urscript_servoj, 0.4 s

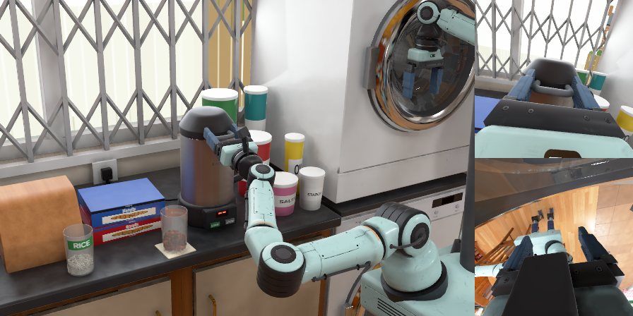R joints -73 1 -44 75 -21 108 22, 286 -174 385, 0 0 -100, 0 -100 0, 94. L joints 95 75 111 125 -3 -29 89, 454 385 294, 96 0 27, 0 -100 0, 72. Torso joints 325. Camera -896 1090 813, 81 -46 -36, -48 -88 2
servoj([-1.2732, 0.0167, -0.7712, 1.3041, -0.3597, 1.8911, 0.3812]) # right
rq_move(0) # right
servoj([1.6600, 1.3117, 1.9394, 2.1824, -0.0447, -0.4982, 1.5511]) # left
rq_move(60) # left
set_torso([0.325])

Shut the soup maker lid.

servoj([-1.2720, 0.0181, -0.7723, 1.3014, -0.3590, 1.8917, 0.3788]) # right
servoj([1.6652, 1.3073, 1.9344, 2.1880, -0.0357, -0.5024, 1.5526]) # left
rq_move(0) # left
